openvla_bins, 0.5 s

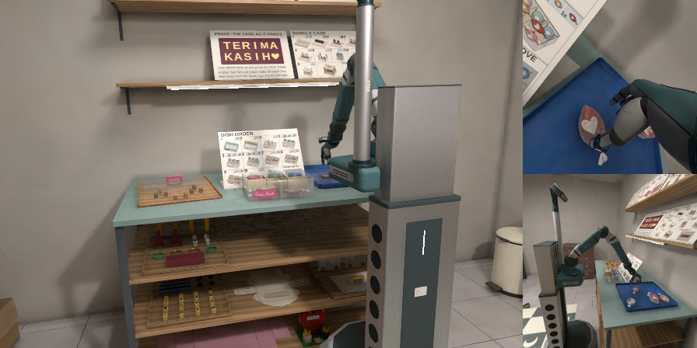R 338 -50 1956, 2 97 23, -18 -22 96, 51, tips 15 2 125, 15 92 126, 6 43 74. Base. Camera 466, -3 -98 -22

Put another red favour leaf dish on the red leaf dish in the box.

128 144 132 127 131 132 135 128 128 128 128 128 128 128 128 128 128 128 128
